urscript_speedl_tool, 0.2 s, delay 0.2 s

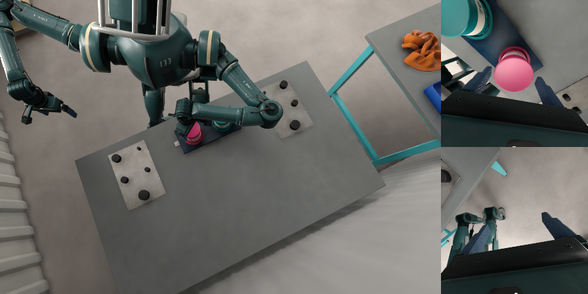R -667 978 402, 0 100 0, -100 0 8, 110. L -124 1031 354, 0 100 0, -49 0 -87, 93. Base. Camera 1146, 0 97 26, 100 0 0

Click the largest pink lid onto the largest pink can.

speedl(in_tool([0.000, 0.000, 0.000, 0.00, 0.00, 0.00]), a=5) # right
rq_move(0) # right
speedl(in_tool([0.001, -0.001, -0.116, 0.00, 0.00, 0.00]), a=5) # left
rq_move(3) # left
set_base([0.000, 0.000, 0.00])
